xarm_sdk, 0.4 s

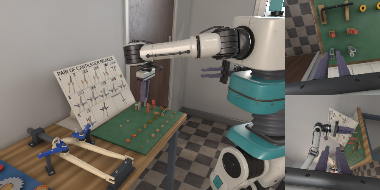R 390 51 197, 11 99 0, 0 0 -100, 22. L 481 362 53, 4 4 -100, -64 76 1, 23. Base. Camera -550 754 513, 87 -32 -37, -34 -94 1
right.set_servo_cartesian([390.0, 50.6, 197.5, -90.0, -0.2, -6.5])
right.set_gripper_position(145)
left.set_servo_cartesian([481.1, 361.8, 53.2, 179.7, 3.3, -139.9])
left.set_gripper_position(152)
base.move(0.0, 0.0, 0.0)

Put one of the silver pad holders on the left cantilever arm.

left.set_servo_cartesian([481.1, 361.5, 51.6, 179.8, 3.4, -139.9])
left.set_gripper_position(0)
